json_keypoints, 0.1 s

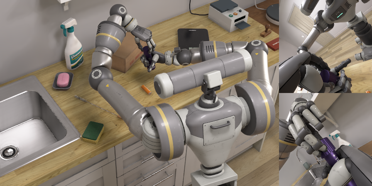R 602 94 209, -35 93 -12, 92 37 16, 26, tips 9 -17 100, 18 19 78, 4 23 72, -7 21 71, -15 25 79. L 618 62 258, -1 -21 -98, 72 68 -15, 25, tips 13 -21 104, 20 -58 105, 6 -60 106, -8 -36 47, -18 -35 42. Camera -750 573 1335, 70 -24 -67, -34 -94 -1
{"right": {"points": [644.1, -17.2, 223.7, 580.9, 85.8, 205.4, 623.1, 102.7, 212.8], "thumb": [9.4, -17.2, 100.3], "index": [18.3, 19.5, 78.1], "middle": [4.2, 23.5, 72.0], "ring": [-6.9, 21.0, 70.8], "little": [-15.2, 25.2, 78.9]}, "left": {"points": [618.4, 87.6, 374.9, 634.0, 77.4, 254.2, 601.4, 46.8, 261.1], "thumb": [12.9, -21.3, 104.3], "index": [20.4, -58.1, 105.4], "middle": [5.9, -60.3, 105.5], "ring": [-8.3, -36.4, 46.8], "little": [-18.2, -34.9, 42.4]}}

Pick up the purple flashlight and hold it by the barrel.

{"right": {"points": [643.0, -18.1, 223.6, 580.0, 85.1, 205.2, 622.9, 102.0, 212.8], "thumb": [9.3, -17.4, 100.5], "index": [17.3, 21.5, 75.1], "middle": [4.2, 24.5, 66.0], "ring": [-6.9, 21.0, 63.8], "little": [-13.2, 24.2, 74.9]}, "left": {"points": [618.9, 88.3, 375.3, 629.6, 73.5, 255.7, 607.8, 52.9, 260.2], "thumb": [13.8, -41.7, 97.5], "index": [18.7, -48.0, 102.3], "middle": [5.0, -47.9, 101.2], "ring": [-8.4, -36.6, 46.7], "little": [-17.7, -34.1, 43.0]}}
